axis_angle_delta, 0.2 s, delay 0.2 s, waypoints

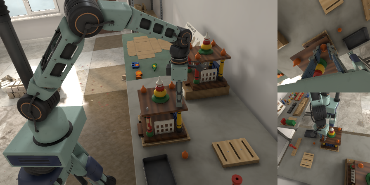R 525 184 214, 0 0 -100, -8 -100 0, 27. Base. Camera 471 -564 765, -13 82 -55, 99 9 -10

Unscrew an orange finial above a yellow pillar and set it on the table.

position: 0.1 -0.1 0.0; rotation: 0.00 0.00 -1.00 18.6; gripper: 3.7
base: 0.0 0.0 0.0
